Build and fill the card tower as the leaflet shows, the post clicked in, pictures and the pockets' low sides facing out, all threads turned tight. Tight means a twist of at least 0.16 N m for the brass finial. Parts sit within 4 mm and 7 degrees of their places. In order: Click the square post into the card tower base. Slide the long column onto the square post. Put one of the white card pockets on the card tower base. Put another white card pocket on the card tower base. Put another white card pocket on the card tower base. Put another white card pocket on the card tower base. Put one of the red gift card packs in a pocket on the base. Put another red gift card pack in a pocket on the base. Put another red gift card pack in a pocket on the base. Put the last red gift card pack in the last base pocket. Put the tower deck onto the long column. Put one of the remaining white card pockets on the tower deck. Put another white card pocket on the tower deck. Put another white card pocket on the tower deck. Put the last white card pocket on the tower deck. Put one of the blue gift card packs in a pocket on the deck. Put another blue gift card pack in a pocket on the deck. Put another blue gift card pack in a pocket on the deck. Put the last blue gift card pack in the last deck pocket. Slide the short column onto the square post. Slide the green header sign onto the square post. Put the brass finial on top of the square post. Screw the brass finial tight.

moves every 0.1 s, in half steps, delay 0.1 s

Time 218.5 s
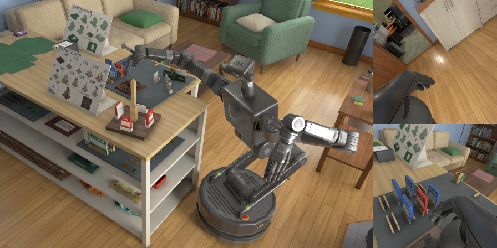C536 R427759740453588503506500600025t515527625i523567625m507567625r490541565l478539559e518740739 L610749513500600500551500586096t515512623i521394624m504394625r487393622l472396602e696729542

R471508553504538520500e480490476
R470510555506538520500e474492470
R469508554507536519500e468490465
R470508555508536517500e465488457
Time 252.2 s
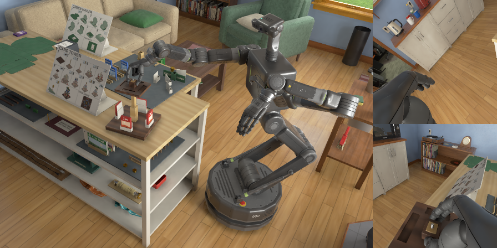C536 R450726638482586452406500535027t515525624i523567626m507568625r490543556l478542551e537716701 L585719549500600500577500564096t515512623i521394624m504394625r487393622l472396602e680685547

R500592504
R501578503
R501560503
R501540503
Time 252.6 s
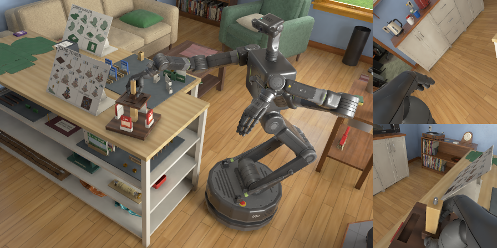C536 R450744638482586452406500535027t515525624i523567626m507568625r490543556l478542551e538728704 L585719549500600500577500564096t515512623i521394624m504394625r487393622l472396602e680685547

R501530503
R501520503
R501514503
R501508503
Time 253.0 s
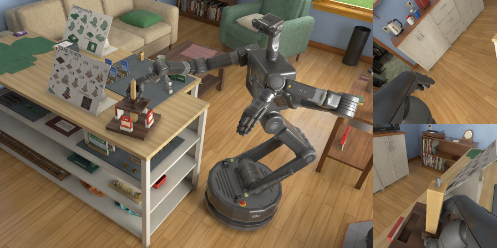C536 R450751638482586452406500535027t515525624i523567626m507568625r490543556l478542551e538732704 L585719549500600500577500564096t515512623i521394624m504394625r487393622l472396602e680685547

R500508504
hold
hold
R501502503
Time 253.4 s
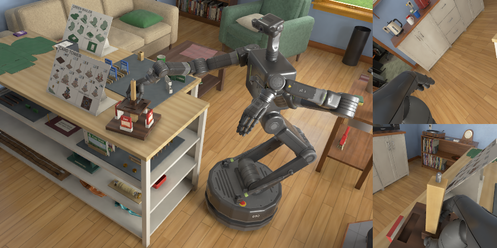C536 R450752638482586452406500535027t515525624i523567626m507568625r490543556l478542551e538733705 L585719549500600500577500564096t515512623i521394624m504394625r487393622l472396602e680685547

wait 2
Rt500508498i500495499m500497499
Rt500499500i500499500m500499500
Ri500501500m500501500
Rt500499500i499502500m500502500
Rt500499500i500502500m500502500
Rt500498500i500503500m500503500
Rt500493500i500507500m500507500r500498503l500499503
Rt500494500r500497504
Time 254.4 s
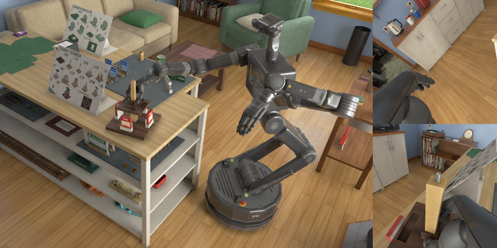C536 R450752638482586452406500535034t515522625i524571626m507571626r490543556l478542551e538733705 L585719549500600500577500564096t515512623i521394624m504394625r487393622l472396602e680685547

Rt500496500r500498506l501498506
Rt500499500r500500504l500499503
Rr500500503l500500503
Rr500500502l500500502
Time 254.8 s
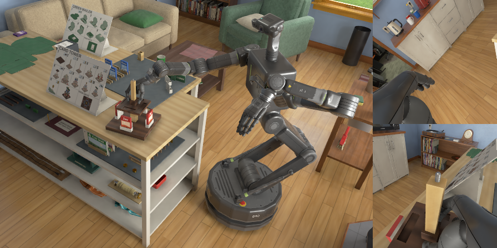C536 R450752638482586452406500535045t515517625i523576626m507577626r490541563l478540556e538733705 L585719549500600500577500564096t515512623i521394624m504394625r487393622l472396602e680685547

R502494505r500500502
R505480513r500500502l501500501
R508466535503494499500r500500502l501500501e490488535
R514462557508484497500
R516466580515476496500t500495500i500505500m499505500
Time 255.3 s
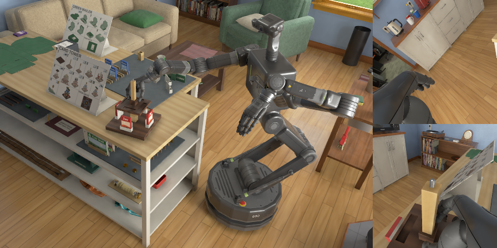C536 R451748641483586452406500534045t515517625i523576626m507577626r490540565l479540558e538732707 L585719549500600500577500564096t515512623i521394624m504394625r487393622l472396602e680685547

R518472590518468495500t500490500i500511500m499510500l500499501
R517476592520464496500t500485500i500515500m500515500
R517480592520464496500t500487500i500512500m500512500
R516482589519464498500
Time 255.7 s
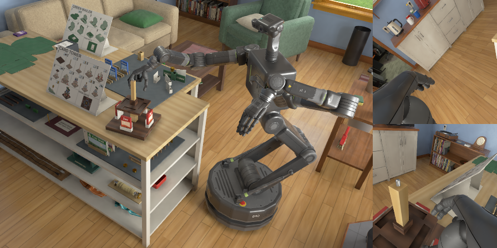C536 R454742658494592460401499515065t515507625i523587626m506587626r490540566l478539559e536731722 L585719549500600500577500564096t515512623i521394624m504394625r487393622l472396602e680685547

R518484590521464498500
R518486590520464500500
R518490590521464503500
R517496587521464503500e512488560
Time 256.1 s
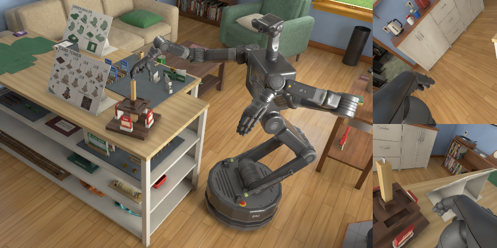C536 R458739676502596473400500490079t515499625i524594626m506593626r490540566l478539560e537729734 L585719549500600500577500564096t515512623i521394624m504394625r487393622l472396602e680685547

R519502588520464505500e514490561
R519506588520464505500
R519514588517464506500
R519520588516464508500
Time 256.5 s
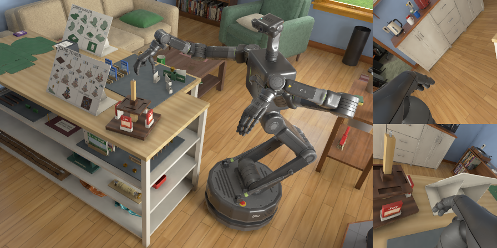C536 R461738691504599485405499469079t515499625i524594626m506593626r490540566l478539560e540728746 L585719549500600500577500564096t515512623i521394624m504394625r487393622l472396602e680685547

R522526587518464508500
R521530589517464510500
R522536587517464510500
R521542589517464512500
